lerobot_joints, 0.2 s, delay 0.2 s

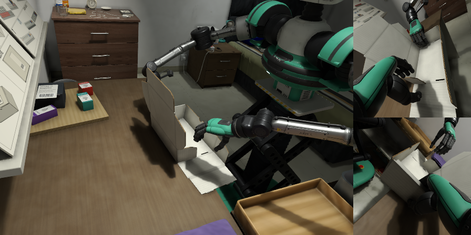R joints 66 40 -77 67 120 -70 -96, 501 -140 791, -1 17 -99, -28 95 17, 4, tips 14 42 123, 21 61 125, 4 60 124, -12 58 122, -28 60 108. L joints 62 73 -80 120 83 -27 -17, 435 141 870, 14 -19 -97, -53 82 -23, 51, tips 15 -15 124, 21 -81 125, 4 -81 125, -12 -82 121, -28 -83 109. Torso joints 263. Base. Camera 823 692 1402, -34 -75 -56, -93 34 11
{"right_j1.pos": 65.7, "right_j2.pos": 39.7, "right_j3.pos": -77.5, "right_j4.pos": 66.6, "right_j5.pos": 120.4, "right_j6.pos": -69.5, "right_j7.pos": -96.0, "right_grip.pos": 4, "right_thumb_x.pos": 14.1, "right_thumb_y.pos": 41.6, "right_thumb_z.pos": 122.5, "right_index_x.pos": 20.9, "right_index_y.pos": 61.3, "right_index_z.pos": 124.7, "right_middle_x.pos": 3.6, "right_middle_y.pos": 59.7, "right_middle_z.pos": 124.1, "right_ring_x.pos": -12.1, "right_ring_y.pos": 58.1, "right_ring_z.pos": 121.6, "right_little_x.pos": -27.8, "right_little_y.pos": 59.7, "right_little_z.pos": 108.4, "left_j1.pos": 62.4, "left_j2.pos": 72.9, "left_j3.pos": -79.7, "left_j4.pos": 120.4, "left_j5.pos": 83.2, "left_j6.pos": -26.7, "left_j7.pos": -17.2, "left_grip.pos": 53, "left_thumb_x.pos": 15.1, "left_thumb_y.pos": -14.7, "left_thumb_z.pos": 124.2, "left_index_x.pos": 20.8, "left_index_y.pos": -80.8, "left_index_z.pos": 125.2, "left_middle_x.pos": 4.0, "left_middle_y.pos": -81.1, "left_middle_z.pos": 124.9, "left_ring_x.pos": -12.2, "left_ring_y.pos": -81.6, "left_ring_z.pos": 121.5, "left_little_x.pos": -27.7, "left_little_y.pos": -83.1, "left_little_z.pos": 109.1, "t1.pos": 262.6, "forward.pos": 0.0, "left.pos": 0.0, "turn_left.pos": 0.0}

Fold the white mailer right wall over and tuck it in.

{"right_j1.pos": 69.5, "right_j2.pos": 39.9, "right_j3.pos": -82.3, "right_j4.pos": 72.4, "right_j5.pos": 110.8, "right_j6.pos": -64.4, "right_j7.pos": -80.5, "right_grip.pos": 1, "right_thumb_x.pos": 18.1, "right_thumb_y.pos": 60.5, "right_thumb_z.pos": 113.6, "right_index_x.pos": 19.8, "right_index_y.pos": 47.1, "right_index_z.pos": 119.6, "right_middle_x.pos": 4.6, "right_middle_y.pos": 51.7, "right_middle_z.pos": 120.1, "right_ring_x.pos": -12.4, "right_ring_y.pos": 55.4, "right_ring_z.pos": 120.5, "right_little_x.pos": -27.8, "right_little_y.pos": 59.5, "right_little_z.pos": 108.4, "left_j1.pos": 56.5, "left_j2.pos": 57.2, "left_j3.pos": -75.5, "left_j4.pos": 127.4, "left_j5.pos": 35.1, "left_j6.pos": -43.3, "left_j7.pos": 32.4, "left_grip.pos": 53, "left_thumb_x.pos": 15.1, "left_thumb_y.pos": -13.7, "left_thumb_z.pos": 124.2, "left_index_x.pos": 20.8, "left_index_y.pos": -79.8, "left_index_z.pos": 125.2, "left_middle_x.pos": 3.9, "left_middle_y.pos": -80.2, "left_middle_z.pos": 124.9, "left_ring_x.pos": -12.2, "left_ring_y.pos": -81.3, "left_ring_z.pos": 121.4, "left_little_x.pos": -27.8, "left_little_y.pos": -83.2, "left_little_z.pos": 109.1, "t1.pos": 262.6, "forward.pos": 0.0, "left.pos": 0.0, "turn_left.pos": 0.0}
